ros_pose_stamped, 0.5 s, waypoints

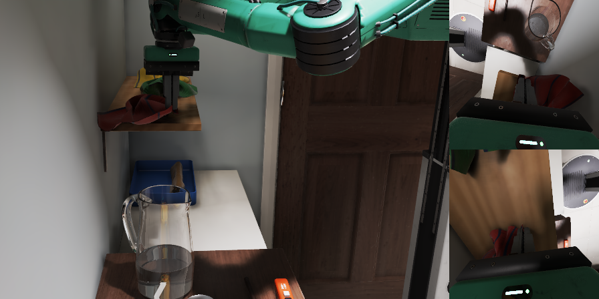R 647 -20 365, 1 1 -100, -100 7 -1, 3. L 643 128 397, 1 0 -100, 99 15 1, 2. Base. Camera 640 1175 618, -10 -95 -30, -99 10 2
right_pose: {position: {x: 0.6470, y: -0.0203, z: 0.3645}, orientation: {x: -0.682, y: 0.731, z: 0.000, w: 0.005}}
right_gripper: {position: 0.0027}
left_pose: {position: {x: 0.6435, y: 0.1275, z: 0.3971}, orientation: {x: 0.652, y: 0.758, z: 0.003, w: 0.004}}
left_gripper: {position: 0.0021}
base: {forward: 0.0000, left: 0.0000, turn_left: 0.000}

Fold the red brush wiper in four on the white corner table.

right_pose: {position: {x: 0.6362, y: -0.0411, z: 0.4109}, orientation: {x: -0.698, y: 0.715, z: -0.024, w: 0.023}}
right_gripper: {position: 0.0037}
left_pose: {position: {x: 0.6354, y: 0.1159, z: 0.4232}, orientation: {x: 0.689, y: 0.723, z: 0.026, w: 0.025}}
left_gripper: {position: 0.0027}
base: {forward: 0.0000, left: -0.0001, turn_left: 0.000}
